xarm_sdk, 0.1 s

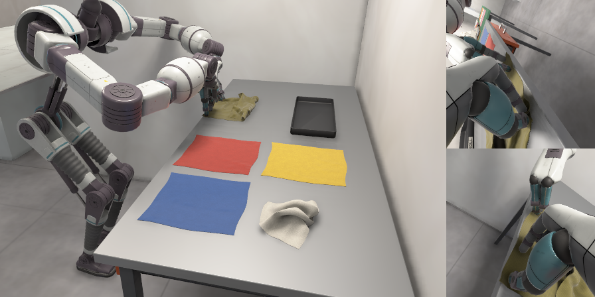R 584 97 881, 0 -1 -100, 3 100 -1, 24, tips 21 28 153, 22 89 155, 9 55 93. L 596 272 880, 49 -7 -87, 14 99 -1, 0, tips 22 -46 152, 25 -65 152, 9 -56 79. Base. Camera 1013 -1356 1435, -22 87 -44, 97 24 0
right.set_servo_cartesian([584.2, 97.3, 881.1, -179.4, -0.2, 178.5])
right.set_gripper_position(171)
right.move_thumb(21.1, 27.7, 153.4)
right.move_index(21.9, 89.4, 154.8)
right.move_middle(8.8, 54.6, 93.0)
left.set_servo_cartesian([596.3, 271.9, 879.6, -179.6, 29.7, 172.2])
left.set_gripper_position(0)
left.move_thumb(21.6, -45.8, 151.9)
left.move_index(25.4, -64.6, 151.9)
left.move_middle(8.9, -55.7, 78.7)
base.move(0.0, 0.0, 0.0)

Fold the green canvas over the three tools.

right.set_servo_cartesian([584.4, 96.2, 874.6, -178.8, -0.4, 178.6])
right.set_gripper_position(172)
right.move_thumb(21.2, 27.4, 153.6)
right.move_index(21.8, 89.1, 155.0)
right.move_middle(8.8, 54.8, 93.0)
left.set_servo_cartesian([597.1, 271.6, 874.4, -179.7, 29.2, 172.2])
left.move_thumb(23.7, -65.1, 144.7)
left.move_index(27.5, -51.2, 146.2)
left.move_middle(8.9, -55.8, 78.6)
base.move(-0.1, 0.2, 0.0)
